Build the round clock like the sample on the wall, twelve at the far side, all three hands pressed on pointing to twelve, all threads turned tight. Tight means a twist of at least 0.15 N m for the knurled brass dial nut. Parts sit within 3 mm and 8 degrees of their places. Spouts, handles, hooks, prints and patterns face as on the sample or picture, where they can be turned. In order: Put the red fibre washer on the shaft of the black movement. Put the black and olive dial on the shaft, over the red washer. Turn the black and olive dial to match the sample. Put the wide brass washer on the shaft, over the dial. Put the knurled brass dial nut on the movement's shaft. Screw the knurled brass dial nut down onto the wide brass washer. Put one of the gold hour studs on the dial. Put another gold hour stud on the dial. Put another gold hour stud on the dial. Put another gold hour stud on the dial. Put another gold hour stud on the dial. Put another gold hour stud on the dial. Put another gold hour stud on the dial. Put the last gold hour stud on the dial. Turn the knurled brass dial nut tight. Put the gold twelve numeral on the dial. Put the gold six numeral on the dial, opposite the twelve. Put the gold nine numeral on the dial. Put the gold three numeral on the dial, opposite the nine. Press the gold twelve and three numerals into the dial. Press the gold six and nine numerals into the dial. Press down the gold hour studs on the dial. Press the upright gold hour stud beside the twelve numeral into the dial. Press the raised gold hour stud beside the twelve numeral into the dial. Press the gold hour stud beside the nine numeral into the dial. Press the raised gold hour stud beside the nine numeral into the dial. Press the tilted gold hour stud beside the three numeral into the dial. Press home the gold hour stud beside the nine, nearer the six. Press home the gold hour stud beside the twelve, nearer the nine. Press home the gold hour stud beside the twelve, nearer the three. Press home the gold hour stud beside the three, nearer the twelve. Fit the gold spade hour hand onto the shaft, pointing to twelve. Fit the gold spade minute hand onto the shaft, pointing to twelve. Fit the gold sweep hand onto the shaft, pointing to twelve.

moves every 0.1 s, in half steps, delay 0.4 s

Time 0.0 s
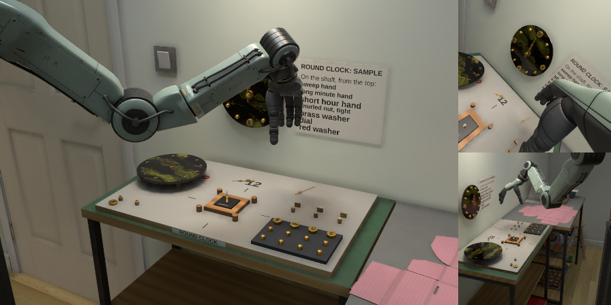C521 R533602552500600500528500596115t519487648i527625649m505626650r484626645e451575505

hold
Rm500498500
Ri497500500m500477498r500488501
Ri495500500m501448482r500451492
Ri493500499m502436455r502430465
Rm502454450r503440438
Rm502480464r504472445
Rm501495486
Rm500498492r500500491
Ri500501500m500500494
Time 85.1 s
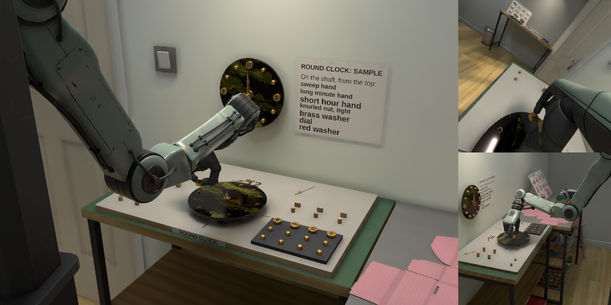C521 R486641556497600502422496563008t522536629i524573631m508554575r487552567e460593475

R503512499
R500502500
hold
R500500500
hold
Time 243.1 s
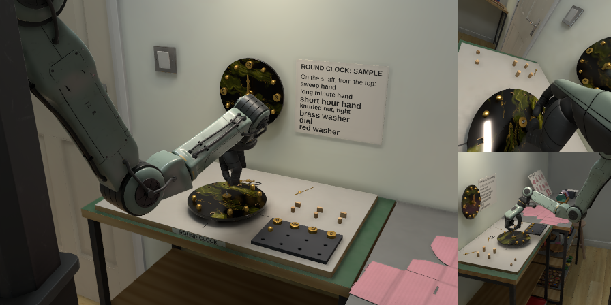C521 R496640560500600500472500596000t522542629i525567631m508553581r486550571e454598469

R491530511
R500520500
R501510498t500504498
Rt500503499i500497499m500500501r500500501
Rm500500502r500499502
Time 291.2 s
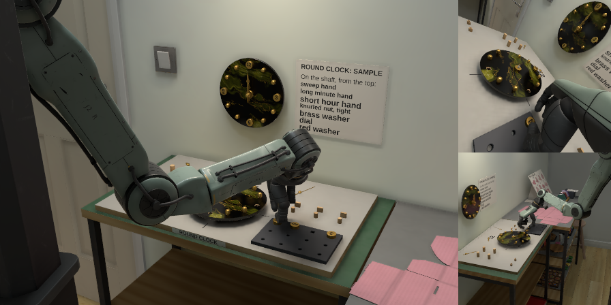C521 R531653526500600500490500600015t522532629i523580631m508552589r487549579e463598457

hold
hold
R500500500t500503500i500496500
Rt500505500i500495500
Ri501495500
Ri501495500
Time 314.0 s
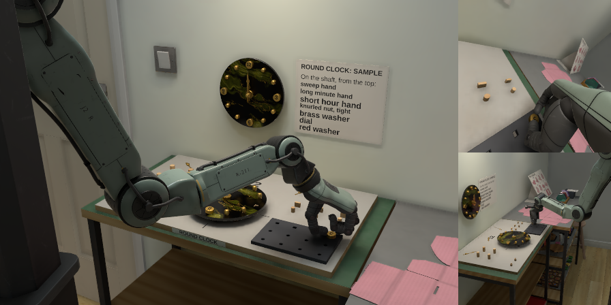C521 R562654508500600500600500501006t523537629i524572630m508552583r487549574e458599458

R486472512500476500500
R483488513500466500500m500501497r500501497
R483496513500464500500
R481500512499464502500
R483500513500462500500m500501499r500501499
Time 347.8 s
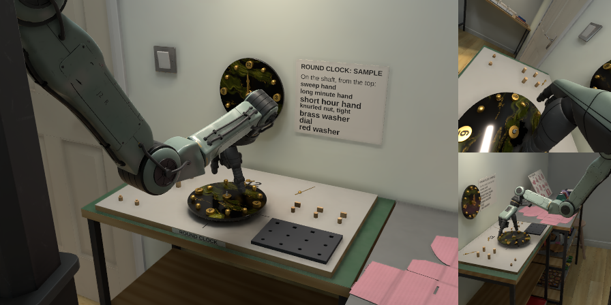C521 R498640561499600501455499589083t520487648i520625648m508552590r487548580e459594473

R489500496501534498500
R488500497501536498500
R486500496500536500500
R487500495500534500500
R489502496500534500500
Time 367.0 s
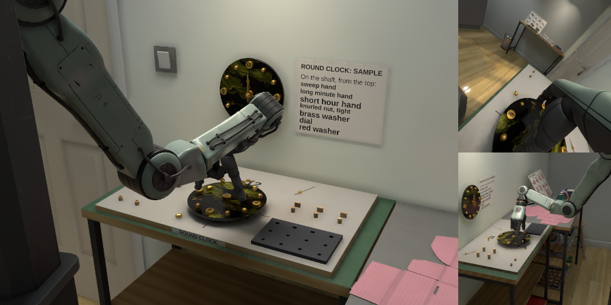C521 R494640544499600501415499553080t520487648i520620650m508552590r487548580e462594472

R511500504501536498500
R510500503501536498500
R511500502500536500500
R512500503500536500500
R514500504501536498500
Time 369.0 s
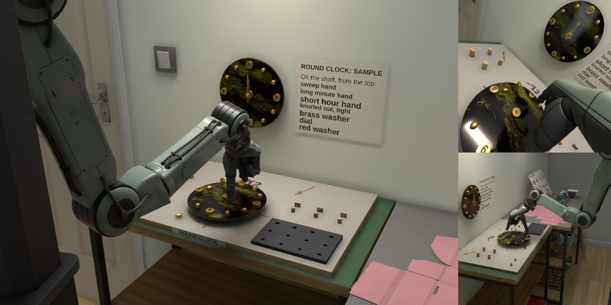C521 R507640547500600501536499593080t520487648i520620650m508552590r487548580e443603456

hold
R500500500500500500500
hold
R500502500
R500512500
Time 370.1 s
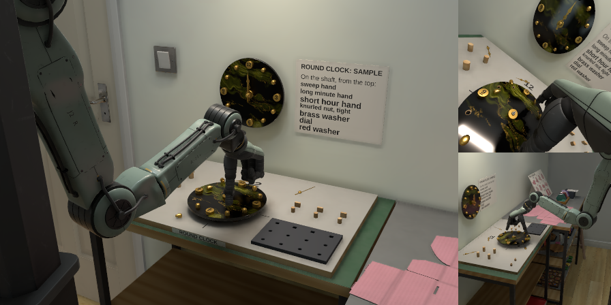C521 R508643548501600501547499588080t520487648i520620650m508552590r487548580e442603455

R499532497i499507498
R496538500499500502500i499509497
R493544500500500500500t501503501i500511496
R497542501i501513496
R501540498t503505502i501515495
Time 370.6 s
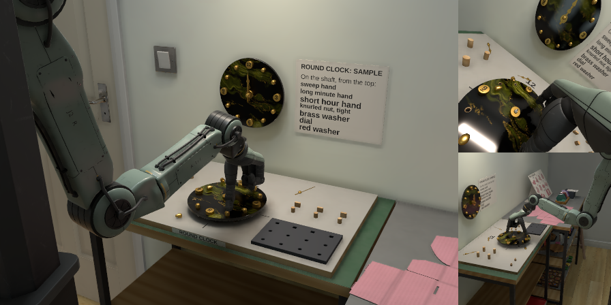C521 R509646548500600499548501588081t519485647i520617651m508552590r487548580e443603457

R505540496i501517494
R505540491t503507502i501519493
R502540489i500520492
R498540487t501507502i499521492
R494540490t501507502i499521491
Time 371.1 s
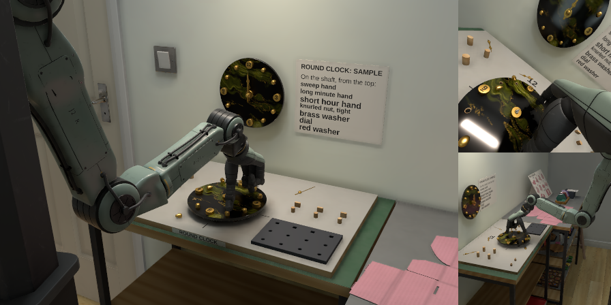C521 R509647549499600497548504588082t518484646i520616651m508552590r487548580e444602458

R490540494510500494500i498520491
R490542501t500506502i499518492
R494542506513500494500
R498542503
R501538498510500494500t504510503i500502499
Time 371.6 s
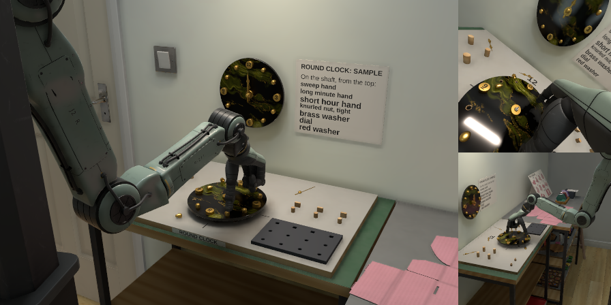C521 R508647547498600496548505588082t519487647i520624649m508552590r487548580e444603458

R499536490t505513505i500497502
R495532485t505516506i500494503
R494524487509498496500t504517505i500491504
R495514493t504516505i501490504
R496502495t503514504i501490504
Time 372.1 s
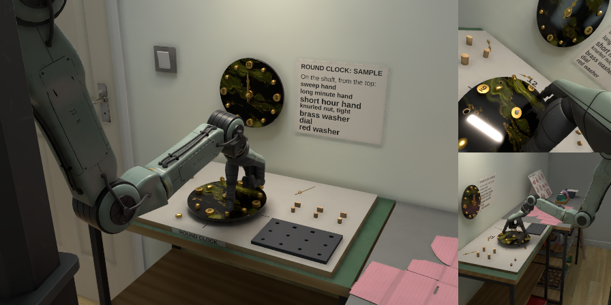C521 R509648549499600497548503588097t518479645i519639642m508552590r487548580e444603458

R497492498
R498488499
R500484500t500503501
R500474500t498492498
R500470500t497490497
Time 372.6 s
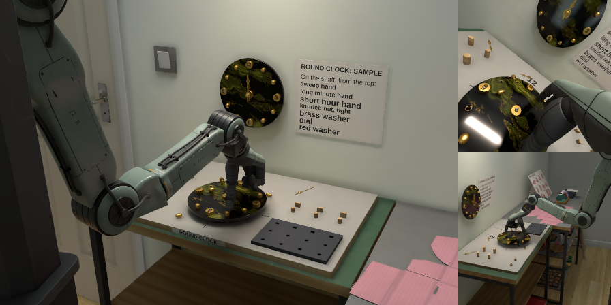C521 R508646548499600498547502588081t521490648i520627647m508552590r487548580e443603456

R500480500
R500494500t499496499
hold
Rt500499500
hold
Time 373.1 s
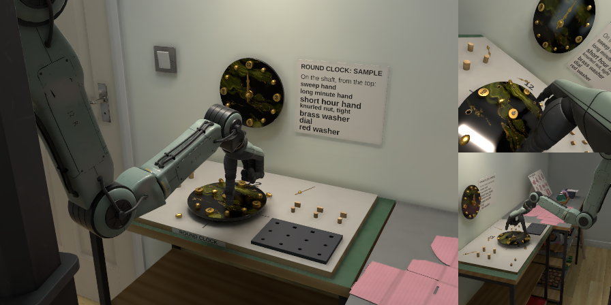C521 R508640548500600501548499588080t520490648i520625648m508552590r487548580e443603456

hold
hold
hold
hold
hold
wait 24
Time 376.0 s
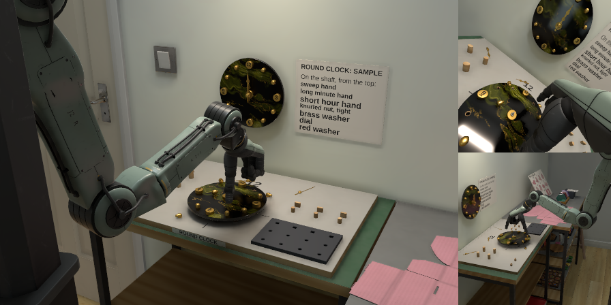C521 R508640548500600501548499588083t519487647i520625648m508552590r487548580e443603456

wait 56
R495488509498502499500t500502501i499492502
R491480520496504495500t500505501i499488502
R487488530490510489500t500508501i500487501
R484500535483518485500t500509500i500489500
R480504537480522483500t500510500i500490500
R481506540479522481500t500510500i500490497
R481508540479522481500t500511500i500489491
R481506540481522482500t500510499i501490486
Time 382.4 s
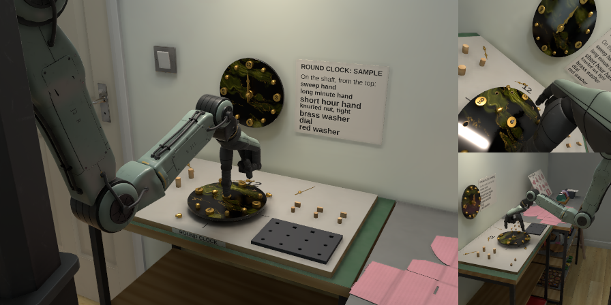C521 R506638553507600493555502584067t520495649i520610650m508552590r487548580e442602461

R481506540481522482500t500510493i502491484
R482508538479520481500t501511485i502491489
R482508538479520481500t502511482i502491495
R484508539482522480500t501509487i501490499
R486508536482520483500t501508494i501495500
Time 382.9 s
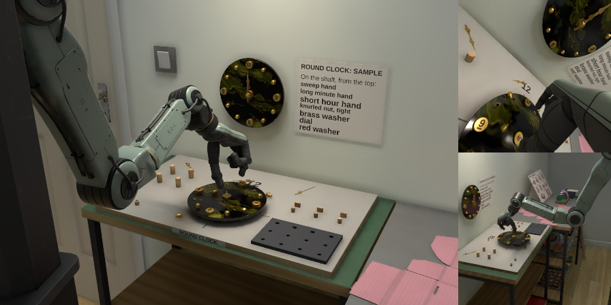C521 R502639563520594471572506569041t520512647i521592635m508552590r487548580e441598476

R486508531483516485500t501509498i501495500
R488506528486514487500t500508499i500497500
R489506523488512488500t500504500i500497500
R491506520490510489500
R492508518491510492500t500502500
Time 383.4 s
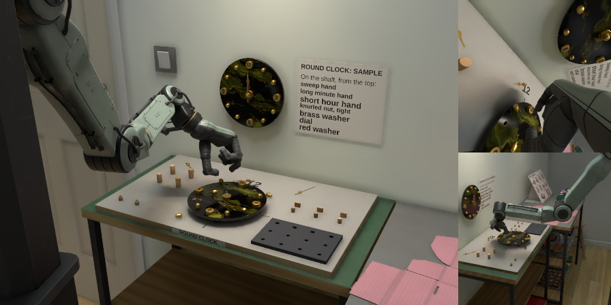C521 R498641572528582451585503553020t522528629i523580630m508552590r487548580e440586497

R493512517494508494500t500503500
R496510511497504498500t500502500
R498506503t500500499i500497499m500500499r500500499
Rt500500499i500499500m500501500r499500500
Ri500499500m500501500r499500500
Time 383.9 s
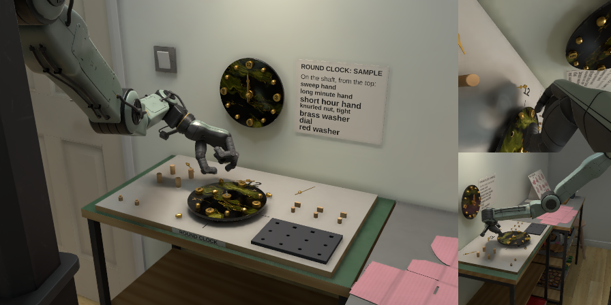C521 R495643577529574440590500544012t522534629i523578631m508552590r487548580e439571514

Rt500501500i500501500m500500501r500500501
R500500500i500501500
Re499518495
Re497534489
Re498542487
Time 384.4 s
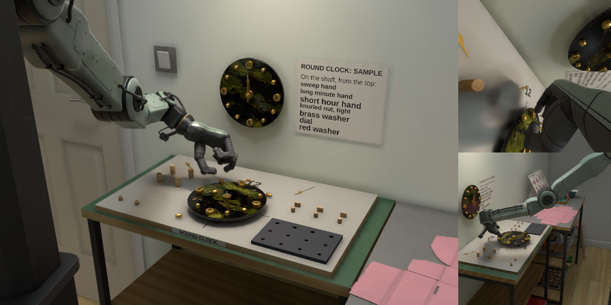C521 R495644578529574440590500544011t522535628i524577630m508553590r486548580e440569516

Re499536490
R500500500e499530495
Re499516497
hold
hold
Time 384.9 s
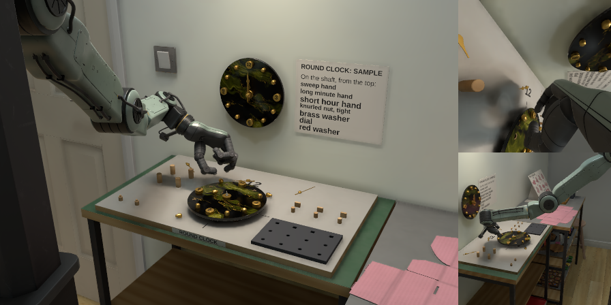C521 R495644578529574440590500544010t522535628i524577630m508553590r487548580e439577513

hold
hold
R502512501501504498500
R503524499501508498500
R501526498
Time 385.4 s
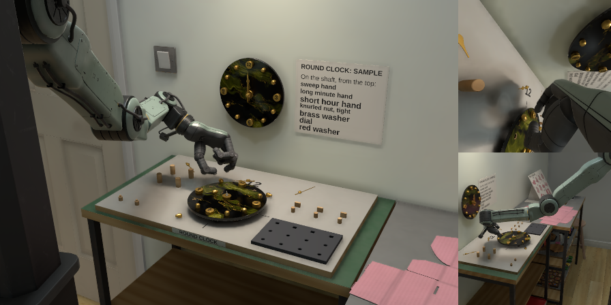C521 R495644578529574440590500544010t522535628i524577630m508553590r487548580e439579513

R500522500
R500518500
R500510500
R500506500
hold
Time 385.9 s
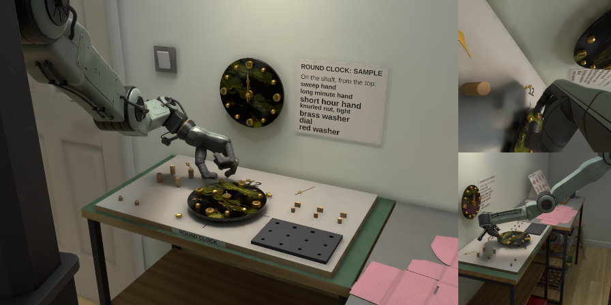C521 R495649577527574439592500540010t522535628i524577630m508553590r487548580e440574517

hold
hold
Rt500501500i500498500
Rt500504500i500495500
hold
Rt500504500i501495500
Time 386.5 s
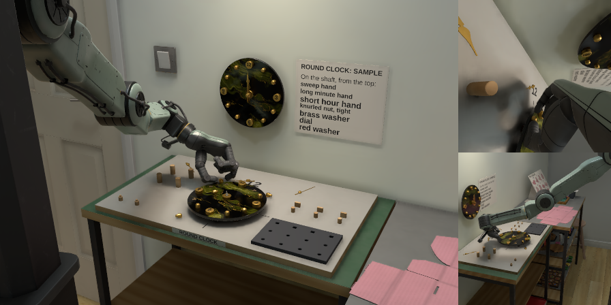C521 R495650577527574439591500540010t522535628i524577630m508553590r487548580e440573518

Ri501495500
Ri501495500
Rt500501500i500495500
Rt500503500i500495500
Rt500504500i500495500
Rt500501499i500499499m500500499r500500499
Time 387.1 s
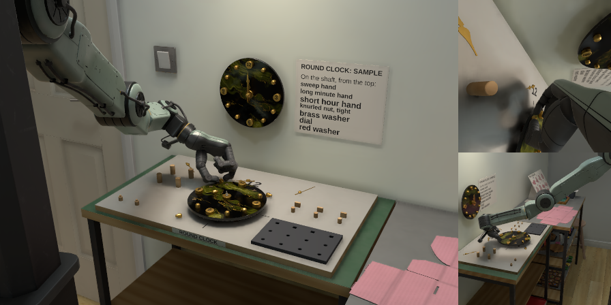C521 R495651577527574439591500540002t522540628i525570631m508552590r487548580e440573518

Rt501503498i501497497m500500497r500500497
Rt501504497i501496496m500499496r500500496
Rt501505498i501495498m500500496
Rm500500496r500500497
Rm500500496r500500497
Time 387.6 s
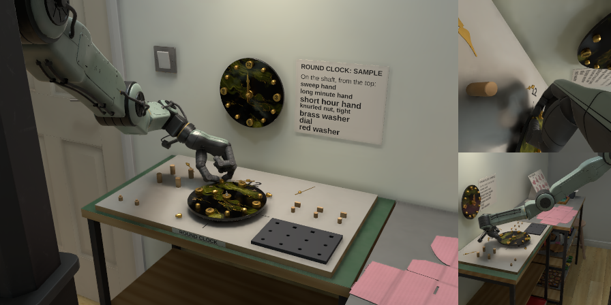C521 R495650577527574439591500540000t522540629i525567631m508552589r487549579e440573518

R500496500m500500496r500500497
R500492500m500500496r500501497
R501490498i501495497m500500496r500501497
R500488500
R500492500m500501497r500501497
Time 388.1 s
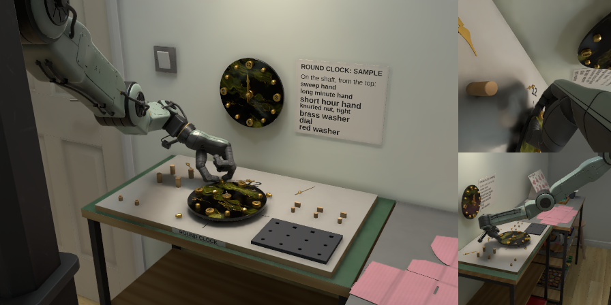C521 R495650577527574439591500540000t522540629i525567631m508552583r487549574e440573518

hold
hold
Rm500501499r500501498
R501496498
R506486497
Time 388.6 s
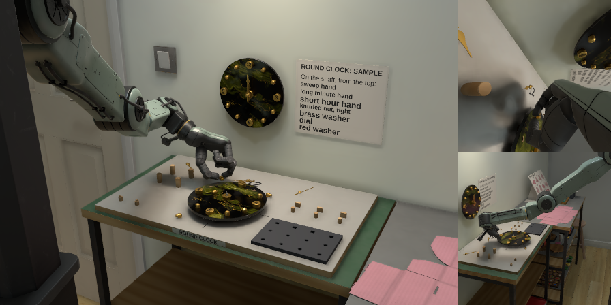C521 R495648577527574439591500540000t522540629i525566631m508553577r486550570e440575517

R513478494503500502500
R515482490509498508500
R513492489515494514500
R513496489519492516500
R516496489522492518500
R517496487526492520500
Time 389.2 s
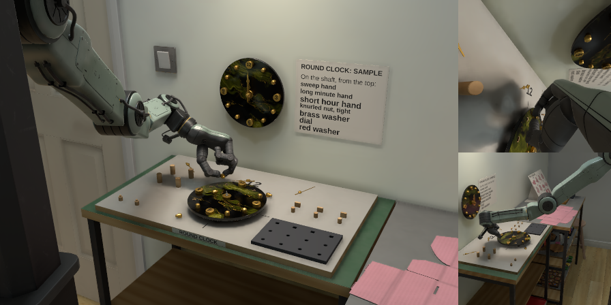C521 R497645577526576441591500541001t522540629i525566631m508554576r486551567e441581511

R520498486527492521500
R520498486527492521500
R520498486526492522500
R520498486526492522500
R520498486527492521500
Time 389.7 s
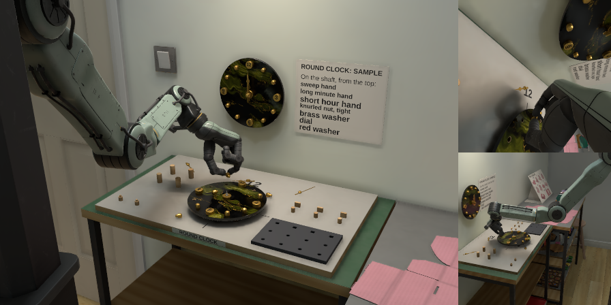C521 R501644574516590460587506548001t522540629i525566631m508554576r486551567e444594495

R520500486527492521500
R520500486527492521500
R520500486527492521500
R519500488526492522500
R519502488526492522500
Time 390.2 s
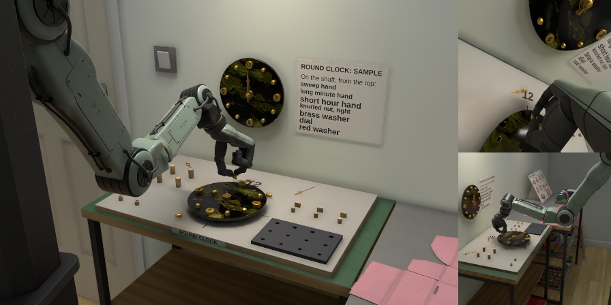C521 R505644572499599485582510557001t522540629i525566631m508554576r486551567e448601482

R520502486527492521500
R520502486527492521500
R520502486527492521500
R519504488527492521500
R519504488526490522500
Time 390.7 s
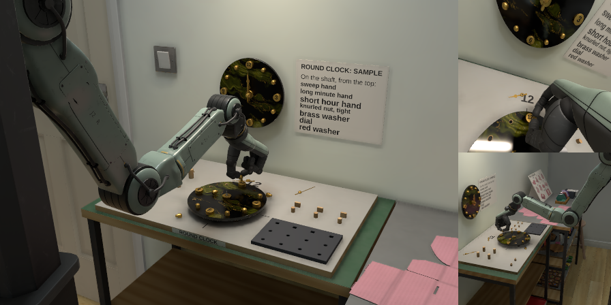C521 R510644569477597511574510567001t522540629i525566631m508554576r486551567e453604472

R519504488526490522500
R520506489527492521500
R520510489527494521500
R518514490524494519500
R514518492517494515500
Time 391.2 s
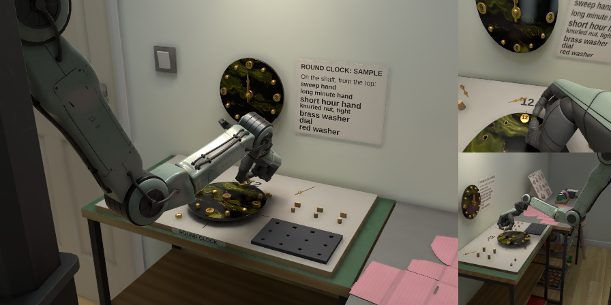C521 R514644567459586530567506574001t522540629i525566631m508554576r486551567e458604466

R507516495513496510500
R504510498509500505500
hold
R498500499500500500500
hold
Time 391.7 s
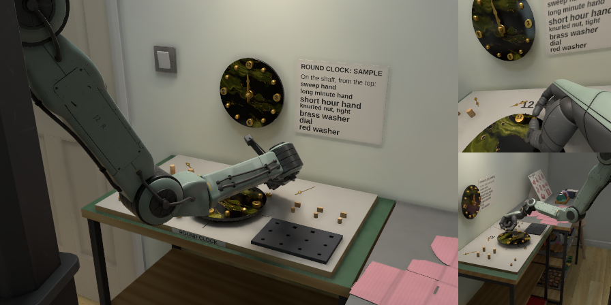C521 R518647565443570543561501579001t522540629i525566631m508554576r486551567e465602465

hold
R499500502498508499500
R496498502497516498500
R495496501496524495500
R496494500496530495500
